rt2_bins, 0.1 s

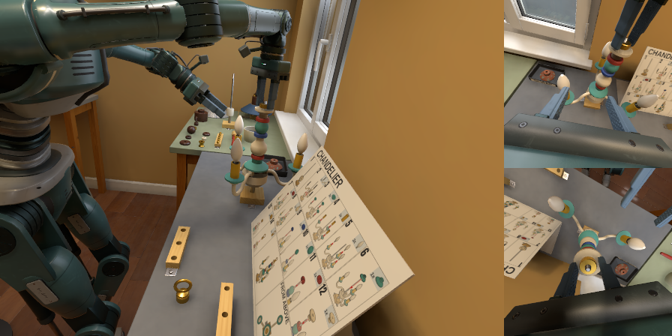R 569 23 325, 0 -1 -100, -41 91 -1, 38. L 459 108 276, 81 -20 -56, -24 -97 -1, 69. Base. Camera 307 -727 483, 29 86 -42, 96 -26 12

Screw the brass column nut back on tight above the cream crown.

0 128 128 128 128 128 170 167 128 128 128 128 128 128 96 128 128 128
